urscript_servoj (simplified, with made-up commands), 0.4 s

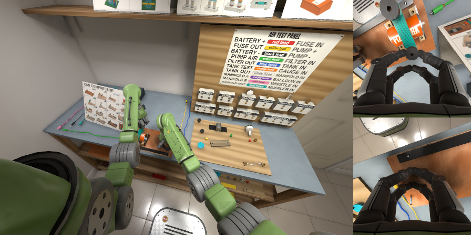R joints -42 26 26 50 135 127 103, 478 159 32, 0 0 -100, 28 96 0, 0, tips 19 -4 145, 18 5 145, -18 5 145, -18 -4 145. L joints 18 10 57 46 61 -149 -74, 550 351 125, 0 0 -100, 45 89 0, 20, tips 18 17 147, 18 -19 146, -18 -6 142, -18 6 142. Torso joints 760. Base. Camera 108 18 746, 65 15 -74, 23 -97 0
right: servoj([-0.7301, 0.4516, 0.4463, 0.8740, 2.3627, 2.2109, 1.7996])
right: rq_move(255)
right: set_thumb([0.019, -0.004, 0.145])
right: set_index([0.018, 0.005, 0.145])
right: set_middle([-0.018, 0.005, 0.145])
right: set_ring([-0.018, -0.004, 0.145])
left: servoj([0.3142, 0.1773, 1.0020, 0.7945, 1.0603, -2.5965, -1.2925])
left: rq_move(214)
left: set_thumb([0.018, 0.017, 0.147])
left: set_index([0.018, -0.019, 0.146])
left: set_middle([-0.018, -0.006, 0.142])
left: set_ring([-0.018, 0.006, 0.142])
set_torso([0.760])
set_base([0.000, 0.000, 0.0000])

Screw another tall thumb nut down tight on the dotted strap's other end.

right: servoj([-0.7318, 0.4646, 0.3893, 0.8932, 2.3774, 2.1757, 1.8230])
right: set_thumb([0.019, 0.022, 0.129])
right: set_index([0.018, -0.030, 0.119])
right: set_middle([-0.018, -0.029, 0.120])
right: set_ring([-0.018, 0.030, 0.119])
left: servoj([0.3061, 0.0964, 1.0751, 0.8048, 1.0671, -2.6018, -2.2175])
left: rq_move(245)
left: set_thumb([0.018, 0.002, 0.141])
left: set_index([0.019, 0.002, 0.138])
left: set_middle([-0.018, 0.000, 0.139])
left: set_ring([-0.018, 0.000, 0.139])
set_torso([0.761])
